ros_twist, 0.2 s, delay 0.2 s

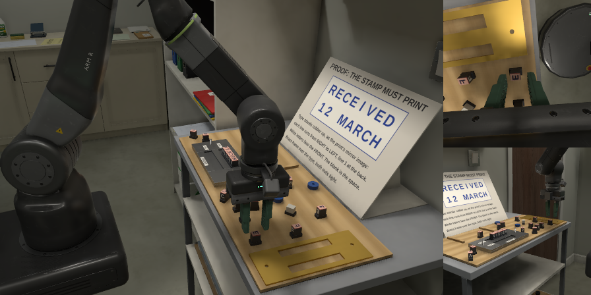R 419 -197 63, 0 0 -100, -98 17 0, 30. Base. Camera 108 -727 554, 36 81 -46, 91 -41 0

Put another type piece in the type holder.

twist: {linear: {x: 0.009, y: -0.005, z: -0.081}, angular: {x: -0.03, y: 0.02, z: -0.04}}
gripper: {position: 0.030}
cmd_vel: {linear: {x: 0.000, y: 0.000}, angular: {z: 0.00}}
